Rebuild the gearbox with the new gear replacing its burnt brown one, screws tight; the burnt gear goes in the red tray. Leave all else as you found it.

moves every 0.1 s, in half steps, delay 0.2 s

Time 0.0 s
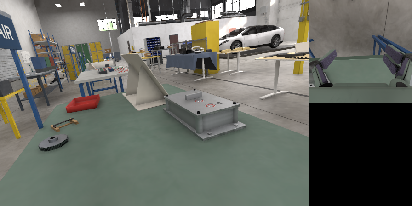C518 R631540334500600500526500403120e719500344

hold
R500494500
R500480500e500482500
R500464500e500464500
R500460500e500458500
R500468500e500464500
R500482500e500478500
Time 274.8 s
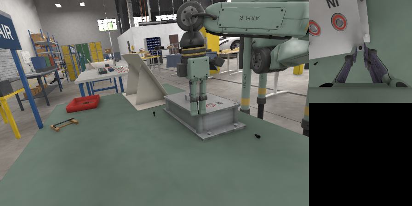C518 R526547372500600500514500401018e611505348

R501500498500450500500
R502500494500400500500e512466508
R504500493500382500500
R506500496500382500500
R505500497500380500500
R505500497502382501500e512476508
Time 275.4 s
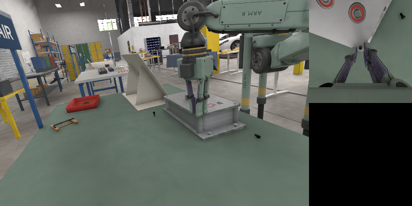C518 R526547371500600500566500425018e613500349

R507500498500382500500e511490504
R506500500500380500500e506500500
R506500502500382500500e506498500
R505500504500382500500e507502498
R505500504500382500500e504498501
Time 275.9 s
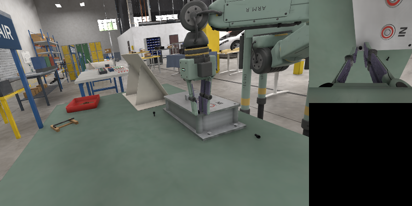C518 R528547370500600500592500538018e615494351

R503500505500378500500e504500499
R503498505500378500500e504496501
R502500507500380500500e500500500
R500500506500380500500e499496502
R498500506500382500500e494506498
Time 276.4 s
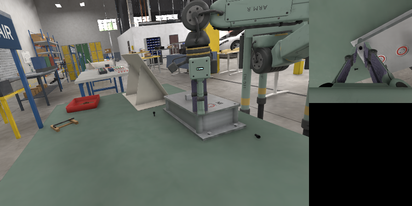C518 R529547372500600500505500600018e616494351

R496500505500380500500e496502499
R496500505500384500500e494506498
R494500504500380500500e495496503
R493500502500382500500e494502500
R494500500500380500500e493496502
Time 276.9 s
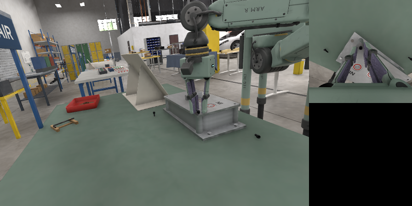C518 R528547373500600500413500549018e615495351

R494500500500382500500e492502499
R494500498500380500500
R494500498502388501482
R496498499500432500500e502480507
R500500500500476500500
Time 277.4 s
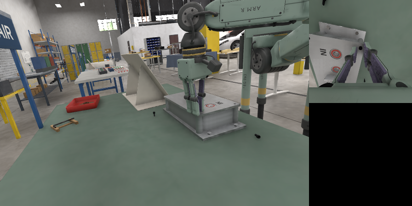C518 R526547373500600500418500442018e614493351

hold
hold
R500502500
R500502500500508500500
R504502501500550500500
